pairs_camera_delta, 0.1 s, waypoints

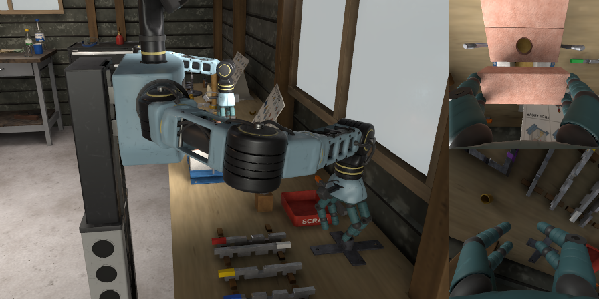R 264 178 893, -1 93 37, -61 -30 74, 40, tips 19 -28 131, 19 28 131, -19 28 131, -19 -27 131. L 4 -97 1546, -1 93 38, -16 -37 92, 112, tips 19 70 127, 19 -72 127, -19 -72 127, -19 71 128. Base. Camera 677, 0 -93 -37

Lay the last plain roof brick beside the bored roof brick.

R: position x=+55 y=+12 z=+126 rotation rx=+0.7 ry=-38.2 rz=-15.5 grip=-1 thumb thumb_x=+0 thumb_y=+0 thumb_z=+0 index index_x=+0 index_y=+0 index_z=+0 middle middle_x=+0 middle_y=+0 middle_z=+0 ring ring_x=+0 ring_y=-1 ring_z=-1 | L: position x=+0 y=+1 z=+0 rotation rx=-0.1 ry=-0.7 rz=-0.6 thumb thumb_x=+0 thumb_y=-39 thumb_z=+7 index index_x=+0 index_y=+59 index_z=+4 middle middle_x=+0 middle_y=+56 middle_z=+5 ring ring_x=+0 ring_y=-51 ring_z=+5 | base forward=-1 left=+1 turn_left=+0.0
